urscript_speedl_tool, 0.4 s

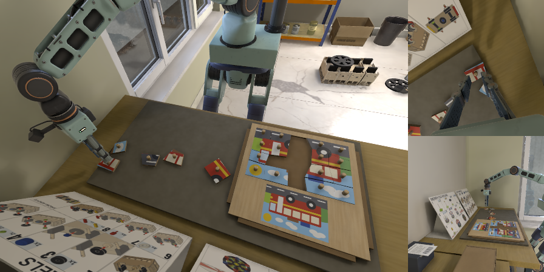R -375 500 337, 1 100 -1, -82 1 58, 31. Base. Camera 576, -6 78 62, 100 7 0

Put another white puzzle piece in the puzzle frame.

speedl(in_tool([0.006, 0.000, 0.065, 0.00, 0.00, 0.00]), a=5)
rq_move(198)
set_base([0.000, 0.000, 0.000])
